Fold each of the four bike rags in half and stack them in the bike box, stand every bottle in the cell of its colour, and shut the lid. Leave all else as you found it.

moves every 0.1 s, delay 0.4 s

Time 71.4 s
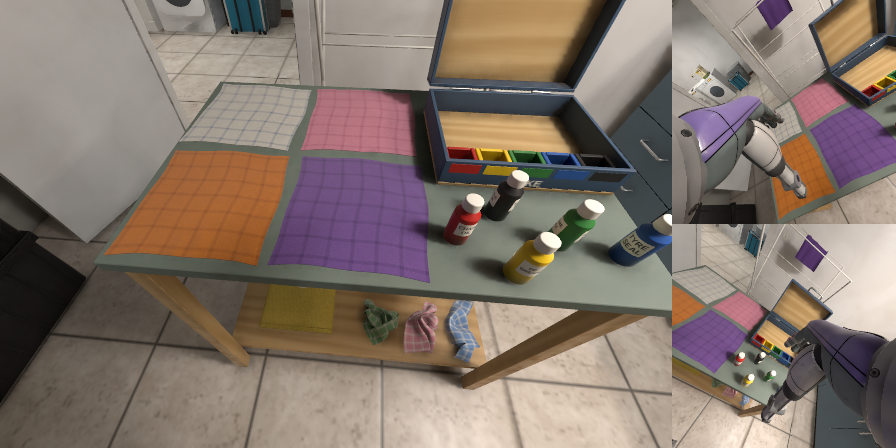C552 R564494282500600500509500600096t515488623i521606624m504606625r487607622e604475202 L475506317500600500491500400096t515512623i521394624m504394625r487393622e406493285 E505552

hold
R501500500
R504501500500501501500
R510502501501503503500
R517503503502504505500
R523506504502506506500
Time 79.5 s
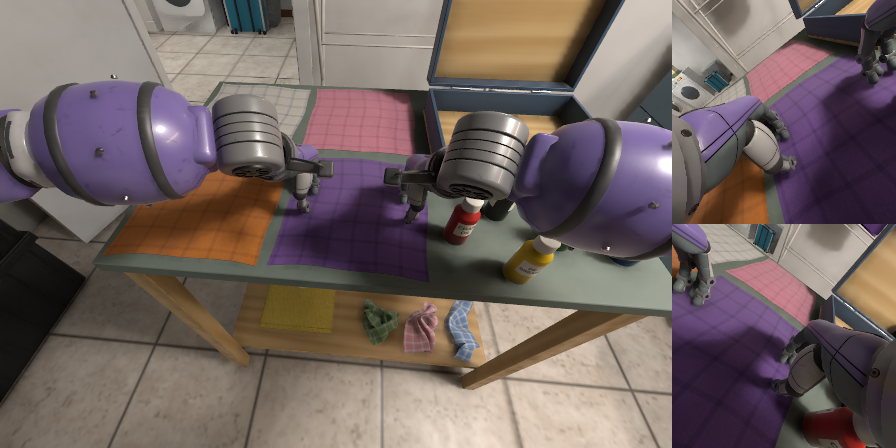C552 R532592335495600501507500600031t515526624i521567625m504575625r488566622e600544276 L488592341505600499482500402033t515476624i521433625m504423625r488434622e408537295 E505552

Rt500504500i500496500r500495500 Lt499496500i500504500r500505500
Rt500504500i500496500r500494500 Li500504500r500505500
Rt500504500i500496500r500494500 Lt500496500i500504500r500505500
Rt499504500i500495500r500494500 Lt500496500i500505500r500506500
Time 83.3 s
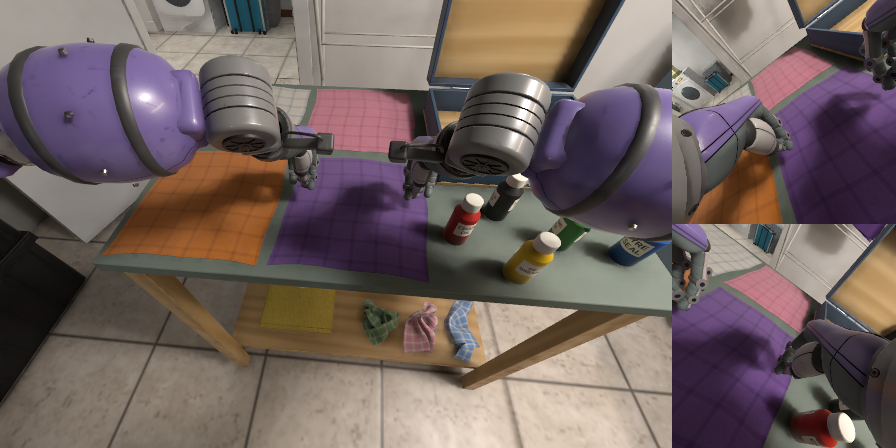C552 R532584335495600500507500600000t511553622i522545621m504571625r488555622e601541277 L488584341505600499482500402000t510450623i522454622m504429625r487446622e408532295 E505552

Rt502484500i500518500m500512499r500517500 Lt501520500i500481500m500487499r500484500
Rt501479500i499520501m500513500r500517500 Lt500522500i499481501m500487500r500483500
Rt501478499i499520501m500515500r500512500 Lt501521499i498481501m500485500r500481500
Rt500478499i498519501m500517501r500517500 Lt501520499i499482501m500483501r500485500
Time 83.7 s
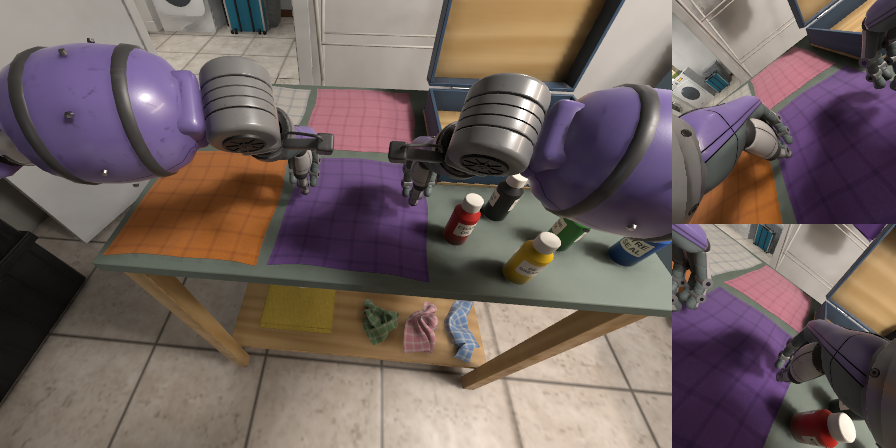C552 R532584335495600500507500600008t513537626i524558624m504562626r488560622e601541277 L488584341505600499482499402008t513462626i523442624m504438626r487441622e408532295 E505552

Rt500480499i499515500m500519500r500519500 Lt501518499i499486500m500481500r500481500
Rt501482498i499517500m500520500r500521500 Lt501515499i499483500m500480500r500481499
Rt501484497i499515499m500518499r500517499 Lt501516498i499485500m500482500r500484499
Rt501490498r500511499 Li499489499
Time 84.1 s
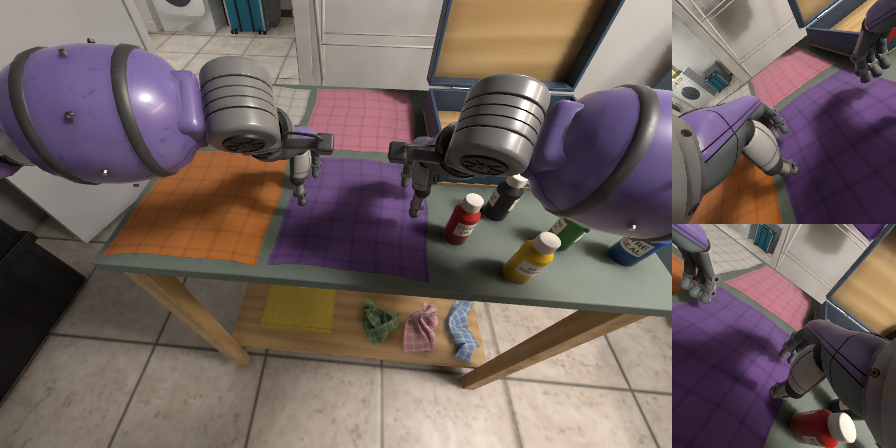C552 R532584335495600500507500600053t514513626i523583625m504579625r487579622e601541277 L488584341505600499482499402054t514488626i522418625m504421625r487419622e408532295 E505552

Lr500494500
Li500499500
hold
hold
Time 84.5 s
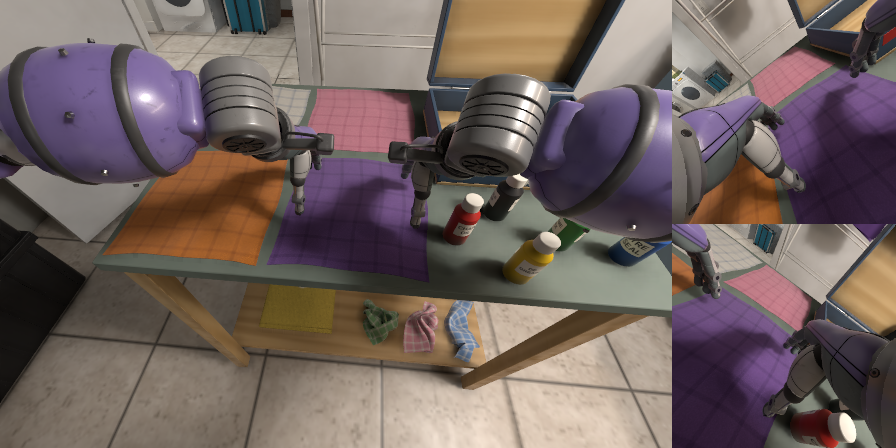C552 R532584335495600500507500600096t515491624i522604625m504603625r487604622e601541277 L488584341505600499482499402096t515509624i521396625m504396626r487398621e408532295 E505552

hold
L500501501
R500501500
L500501500
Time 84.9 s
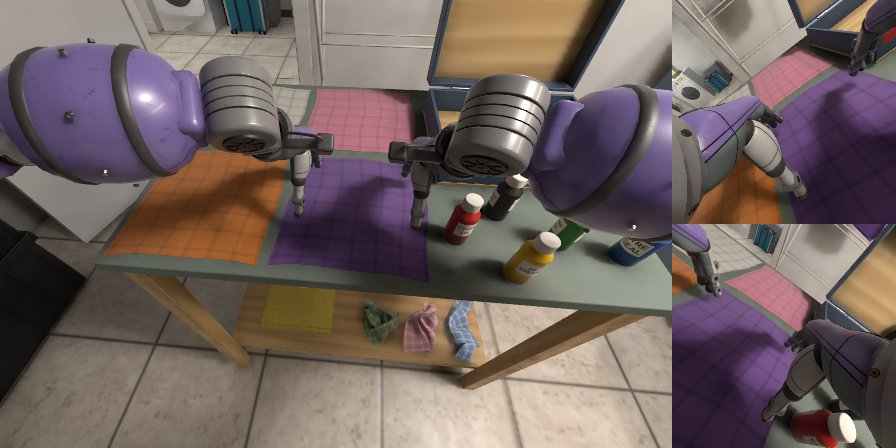C552 R532584335495600500507500600096t515488623i521606624m504606625r487607621e601541277 L488584341505600499482499402096t515512623i521394624m504393626r487393622e408532295 E505552

R500502500 L500502500
R500502500
R500502500 L500502500
R500502500
L500502500
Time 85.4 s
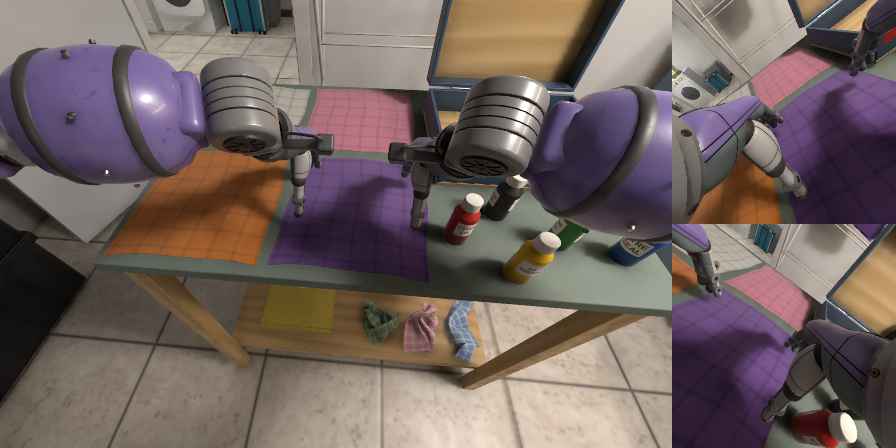C552 R532584335495600500507500600096t515488623i521606624m504606625r487607621e601541277 L488584341505600499482499402096t515512623i521394624m504393626r487393622e408532295 E505552

R500502500 L500502500
L500502500
R500502500
L500502500
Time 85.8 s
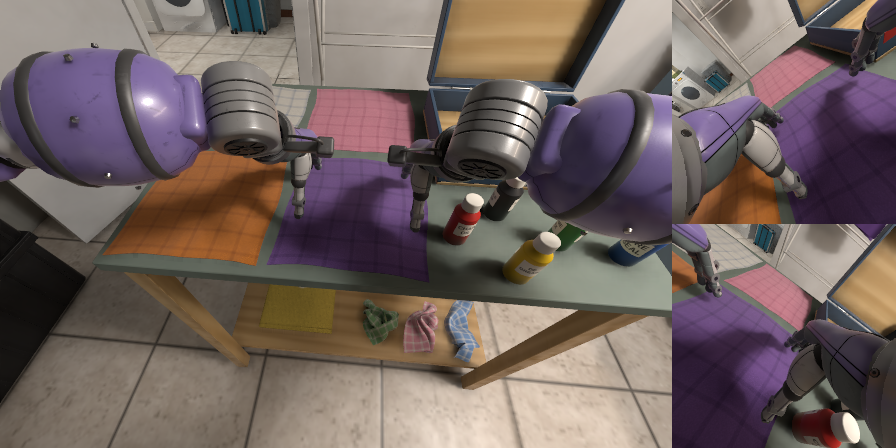C552 R532585335495600500507501600096t515488623i521606624m504606625r487607621e601541277 L488585341505600499482499402096t515512623i521394624m504393626r487393622e408533295 E505552

R500502500
R500502500 L500502500
R500502500 L500502500
R500502500e499497501
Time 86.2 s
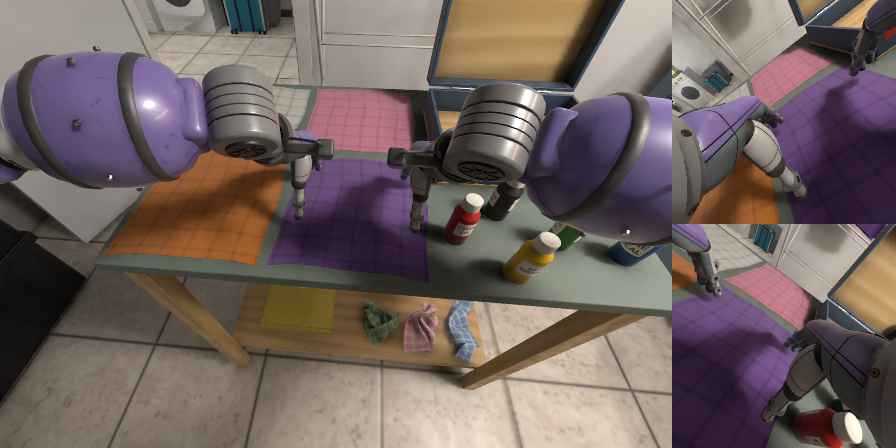C552 R532586335495600500507501600096t515488623i521606624m504606625r487607621e601542276 L488586341505600499482499402096t515512623i521394624m504393626r487393622e408533295 E505552

L500502500
R500501500
R500502500 L500502500
R500502500
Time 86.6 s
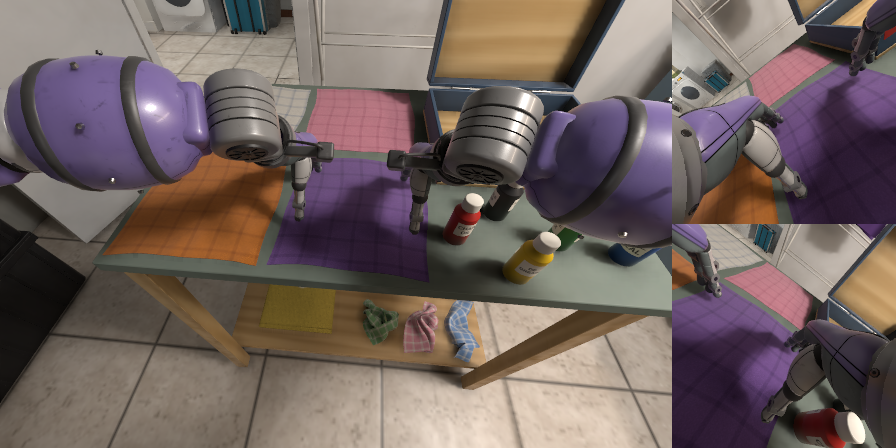C552 R532587335495600500507501600096t515488623i521606624m504606625r487607621e601542276 L488587341505600498482499402096t515512623i521394624m504393626r487393622e408533295 E505552

R500502500 L500502500
R500502500 L500502500
R500502500 L500502500
R500502500 L500502500
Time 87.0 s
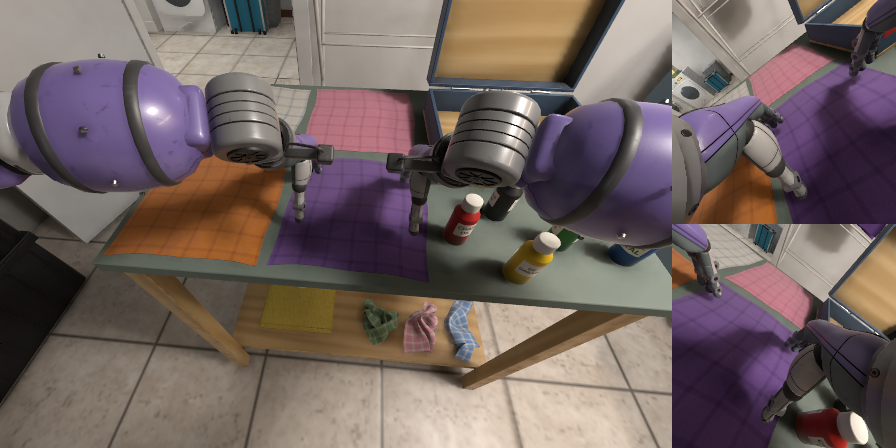C552 R532588335495600500507500600096t515488623i521606624m504606625r487607621e601542276 L488588341505600499482499402096t515512623i521394624m504393626r487393622e408534295 E505552

hold
R500501500 L500501500
R500501500 L500501500
R500502500
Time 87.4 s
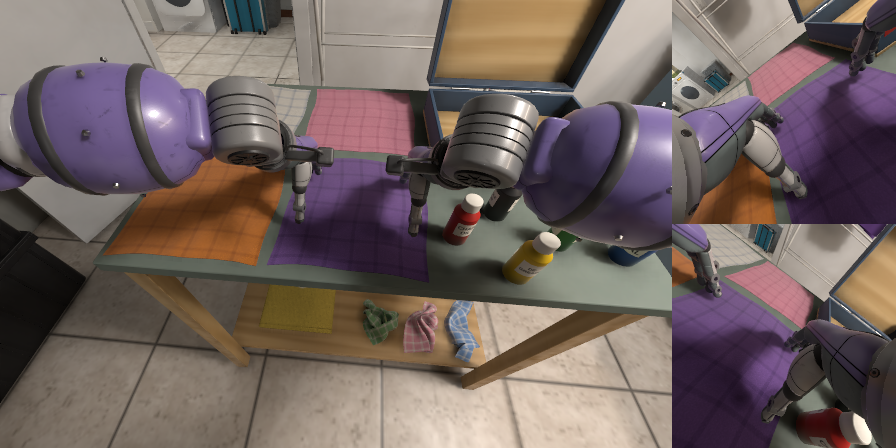C552 R532588335495600500507500600096t515488623i521606624m504606625r487607621e601542276 L488588341505600499482499402096t515512623i521394624m504393626r487393622e408534295 E505552

L500501500
hold
hold
hold
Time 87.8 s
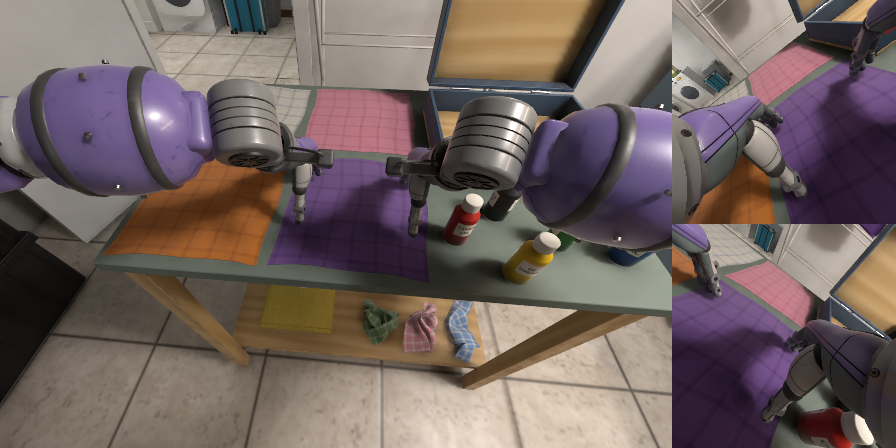C552 R532589335495600500507500600096t515488623i521606624m504606625r487607621e601542276 L488589341505600499482499402096t515512623i521394624m504393626r487393622e408535295 E505552

R500502500 L500502500
R500504500 L500505500
R500507500 L500507500
R500508500 L500508499
R500507500 L500507499
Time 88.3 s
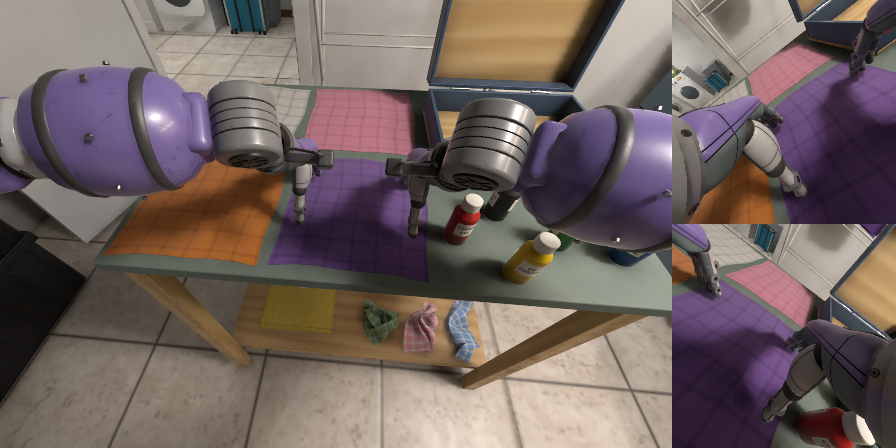C552 R532589335495600500507500600096t515488623i521606624m504606625r487607621e601543276 L488589341505600499482499402096t515512623i521394624m504393626r487393622e408535295 E505552

R500505500 L500505500
hold
R500503500 L500503500
Rm501500501
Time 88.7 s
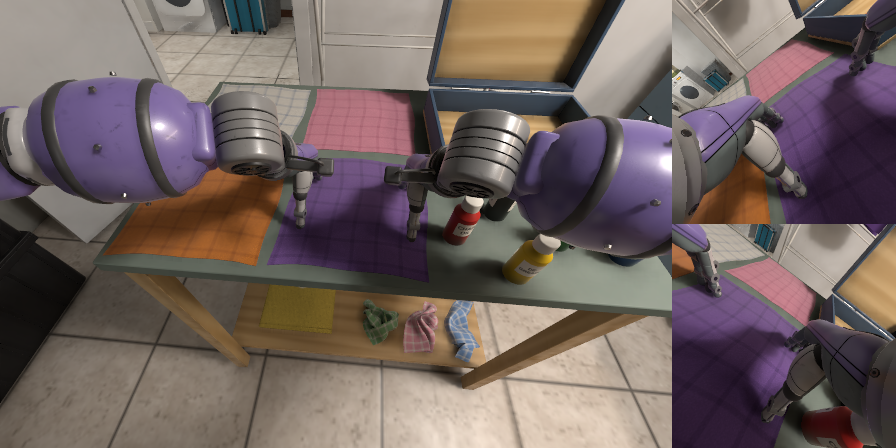C552 R532592335495600500507501600096t515488623i521606624m504606625r487607621e600544276 L488592341505600498482499402096t515512623i521394624m504393626r487393622e408536295 E505552

Lm501500500
Rt500503501i500493501m501496501r500497500 Lt500497501i500502501m500503500r500503500
Rt500508501i500488501m500490500r500491500 Lt500492501i500508501m500508500r500508500
Rt500511501i500487501m500488500r500488500 Lt500489501i500511501m500512500r500512500
Rt500512500i500495500m500487500r500488500 Lt500488500i500512500m500513500r500512500
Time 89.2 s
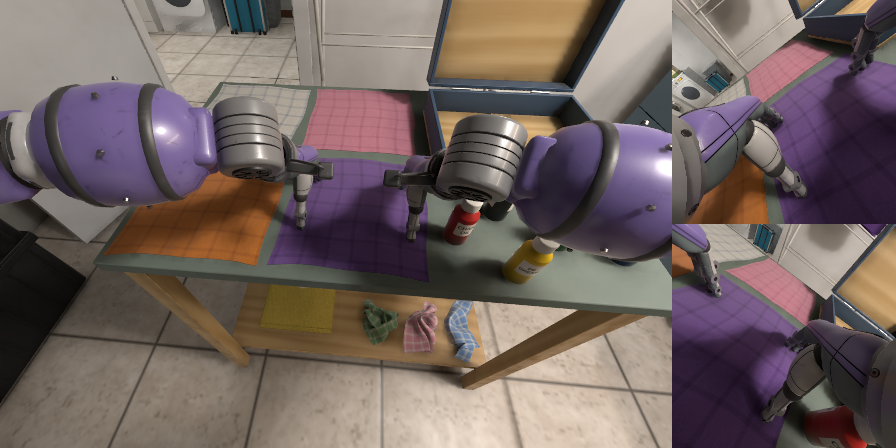C552 R532593335495600501507499600096t515488623i521606624m504606625r487607621e600545276 L488593342505600500482500402096t515512623i521394624m504394625r487393622e408537295 E505552

Rt500506500i500497500m500501501r500495500 Lt499495500i500504500m500500501r500505500
Ri500499500m500498501r500495500 Lm500502501r500503500
Rt500506501i500495500m500495501r500495500 Lt500494501i500503501m500505501r500504500
Rt500511501i500493500m500493500 Lt500488500i500507500m500507500
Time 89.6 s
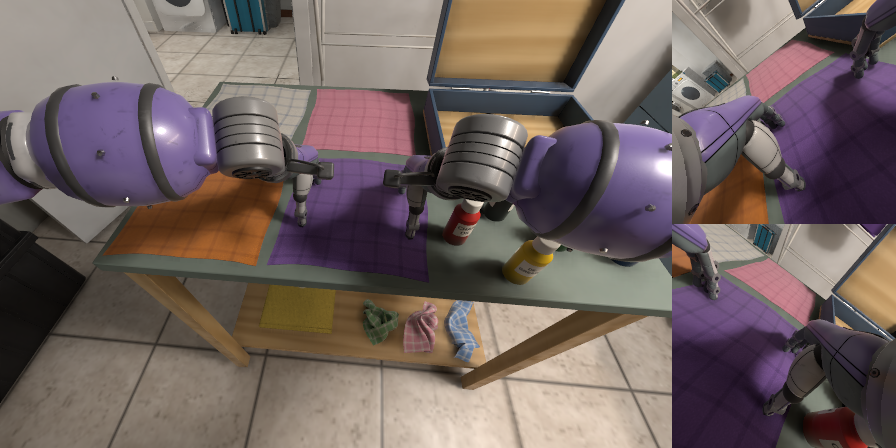C552 R532593336495600501507499600087t515496624i521593625m504602624r487597621e600545276 L488593342505600500482501402087t516503624i521404625m504398625r487403622e408537295 E505552

Rt500511501r500498500 Lt500498500i500502500m500505500r500501500
Rt500510500i500496500m500493500r500499500 Lm500506500r500498500
Rt500509500i500497500m500493501r500498500 Lr500498500
Rt500507500 Lm500506501
